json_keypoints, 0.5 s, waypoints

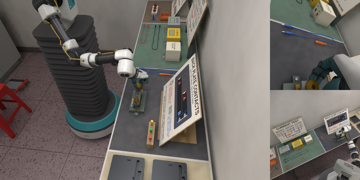R 534 -364 92, 0 -1 -100, 55 84 -1, 22, tips 14 29 124, 24 66 125, 6 67 125, -10 40 64, -21 39 58. Base. Camera 676 -1169 877, -14 69 -71, 99 15 -5
{"arm": {"points": [534.2, -363.4, 211.7, 522.1, -382.1, 91.9, 545.4, -346.7, 91.6], "thumb": [14.3, 29.0, 124.0], "index": [23.8, 66.2, 125.1], "middle": [6.4, 66.6, 124.8], "ring": [-10.1, 40.1, 63.6], "little": [-21.1, 39.4, 57.6]}, "base": [0.0, 0.0, 0.000]}

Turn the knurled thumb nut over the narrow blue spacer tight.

{"arm": {"points": [533.8, -363.0, 212.0, 520.0, -363.0, 92.0, 547.7, -363.9, 92.0], "thumb": [16.5, 40.2, 120.9], "index": [22.7, 60.4, 123.0], "middle": [5.6, 60.8, 122.8], "ring": [-9.9, 41.0, 58.0], "little": [-20.8, 39.5, 53.1]}}
